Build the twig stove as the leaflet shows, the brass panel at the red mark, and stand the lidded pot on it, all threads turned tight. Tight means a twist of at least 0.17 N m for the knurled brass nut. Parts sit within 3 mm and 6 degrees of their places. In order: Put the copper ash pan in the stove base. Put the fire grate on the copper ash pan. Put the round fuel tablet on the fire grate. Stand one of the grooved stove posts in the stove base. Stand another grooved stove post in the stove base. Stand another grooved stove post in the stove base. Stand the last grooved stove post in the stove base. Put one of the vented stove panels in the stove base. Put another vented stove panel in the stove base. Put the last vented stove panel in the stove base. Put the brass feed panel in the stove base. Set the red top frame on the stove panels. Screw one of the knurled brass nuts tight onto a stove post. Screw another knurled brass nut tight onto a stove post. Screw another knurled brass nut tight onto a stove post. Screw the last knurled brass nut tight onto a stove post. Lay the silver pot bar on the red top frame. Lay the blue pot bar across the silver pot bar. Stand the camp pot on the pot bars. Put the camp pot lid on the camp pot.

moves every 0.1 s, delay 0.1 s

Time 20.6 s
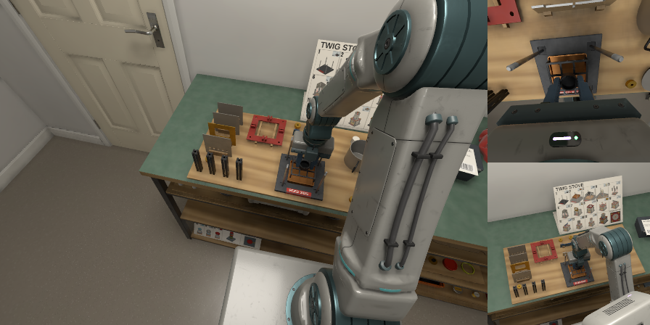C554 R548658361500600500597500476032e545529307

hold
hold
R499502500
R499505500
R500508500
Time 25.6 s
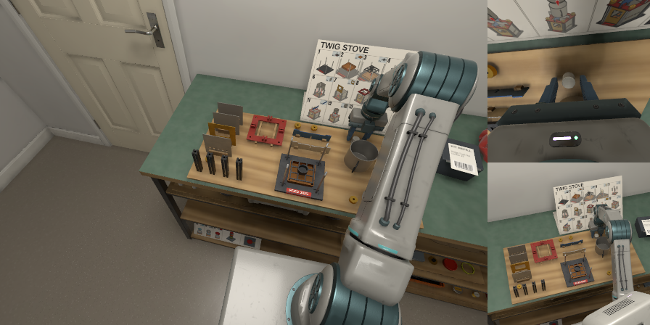C554 R605668398500600501597500476043e574560332

hold
R500500500500500500493
hold
R500500500500500500493
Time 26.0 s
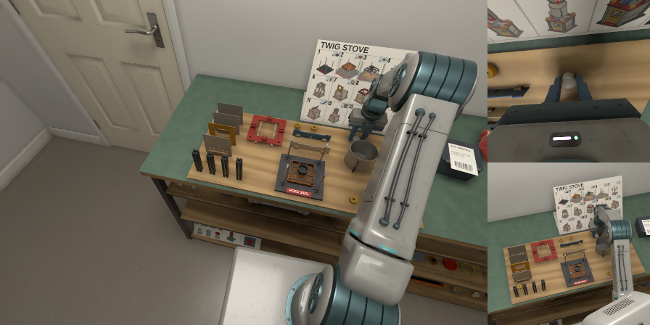C554 R605668398500600501597500476029e574560332

hold
R500500500500500500493
hold
R500498500
R500491500
R499480499
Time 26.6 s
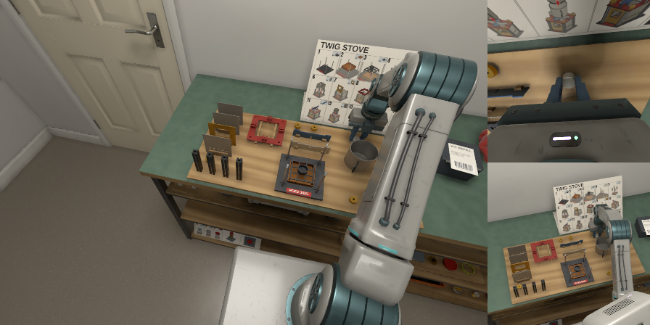C554 R605667398500600501597500476024e574560332

R495467496
R489457493
R483454489
R477456484
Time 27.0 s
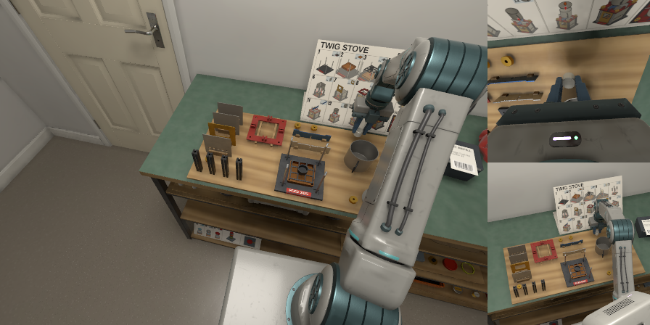C554 R601651396500600501597500476024e570549325

R470464479
R464471475
R461477473
R460479473
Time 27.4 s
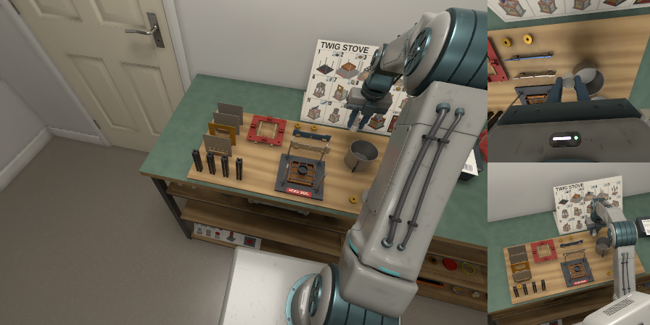C554 R586638386500600501597500476024e560536314

R459481472
R458483472
R457488471
R457494471
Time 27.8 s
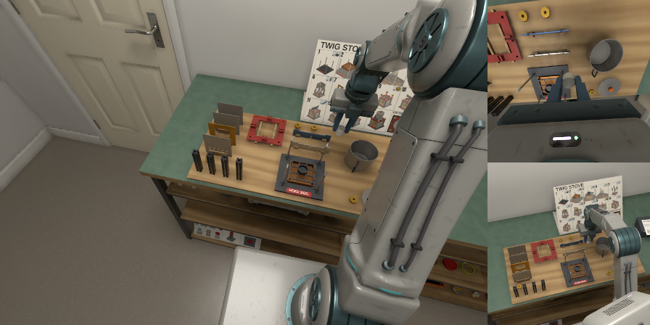C554 R569631374500600501597500476024e551526301

R458506472
R461518474
R469532479
R478540485
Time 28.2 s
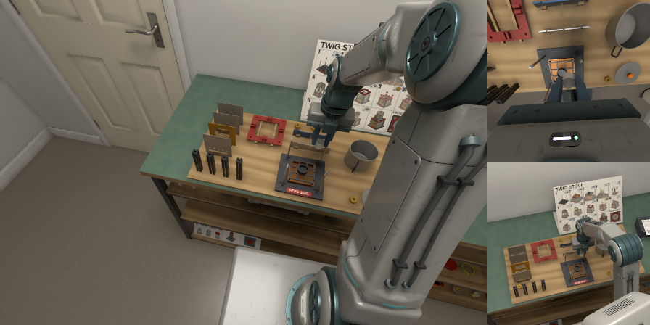C554 R553638364500600501597500476024e546524296

R485540490500500500500
R490534493
R494524496
R498516498
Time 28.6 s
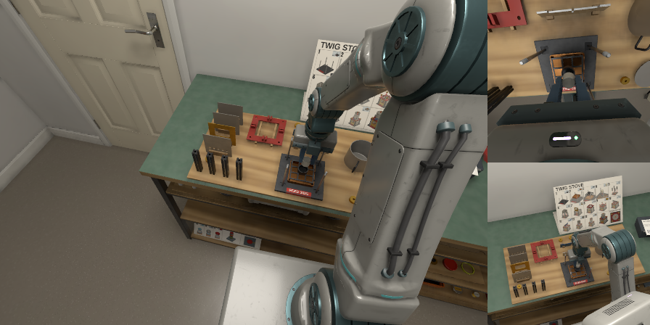C554 R548653360500600501597500476024e545527303

R500507500
hold
hold
R500503500
R500507500
